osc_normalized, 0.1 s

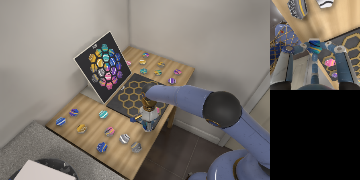R 517 -190 69, 0 1 -100, 23 -97 -1, 34, tips 0 -25 147, 21 12 147, -23 13 147. Base. Camera 486 320 892, 12 -66 -74, -98 -17 -1

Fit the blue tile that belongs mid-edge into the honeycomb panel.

[-0.129, -0.056, 0.049, -0.001, -0.003, 0.007, 0.73, 0.000, 0.000, 0.000, 0.000, 0.000, 0.000, 0.000, 0.000, 0.000, 0.000, 0.000, 0.000]
